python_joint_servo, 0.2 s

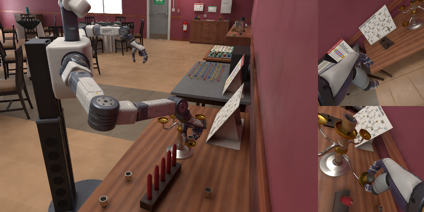R joints 57 69 -68 97 72 -46 8, 573 -358 176, -1 -1 -100, 93 36 -1, 35, tips 14 22 125, 24 72 125, 6 72 125, -10 41 61, -21 38 56. L joints 39 104 -32 120 106 -54 -4, 429 400 373, 0 0 -100, -91 42 0, 55, tips 15 -12 125, 24 -82 125, 6 -82 126, -10 -40 66, -21 -39 59. Torso joints 719. Base. Camera 223 -1291 769, 19 90 -40, 98 -20 2
right.servo_j([0.991, 1.199, -1.186, 1.697, 1.259, -0.806, 0.144])
right.gripper.move(0.035)
right.move_thumb(0.014, 0.022, 0.125)
right.move_index(0.024, 0.072, 0.125)
right.move_middle(0.006, 0.072, 0.125)
right.move_ring(-0.010, 0.041, 0.061)
right.move_little(-0.021, 0.038, 0.056)
left.servo_j([0.683, 1.821, -0.564, 2.092, 1.849, -0.945, -0.076])
left.gripper.move(0.055)
left.move_thumb(0.015, -0.012, 0.125)
left.move_index(0.024, -0.082, 0.125)
left.move_middle(0.006, -0.082, 0.126)
left.move_ring(-0.010, -0.040, 0.066)
left.move_little(-0.021, -0.039, 0.059)
torso.move(0.719)
base.move(0.000, 0.000, 0.000)

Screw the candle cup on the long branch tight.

right.servo_j([0.995, 1.168, -1.154, 1.562, 1.625, -0.853, -0.466])
right.move_middle(0.006, 0.072, 0.126)
right.move_ring(-0.010, 0.040, 0.065)
right.move_little(-0.021, 0.038, 0.058)
left.servo_j([0.682, 1.819, -0.564, 2.091, 1.849, -0.946, -0.076])
left.move_little(-0.022, -0.039, 0.059)
